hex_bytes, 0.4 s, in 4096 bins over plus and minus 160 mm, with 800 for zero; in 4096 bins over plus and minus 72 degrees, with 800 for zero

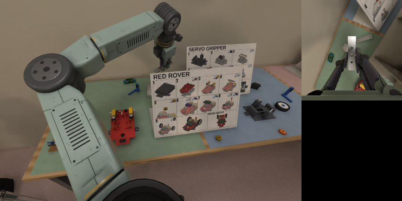R 64 336 587, 5 91 41, 56 32 -76, 19. Base. Head -8 45. Camera 572, 0 71 71, 100 0 0

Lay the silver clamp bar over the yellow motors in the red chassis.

3566C47098AB7C8942ECD800800800800800
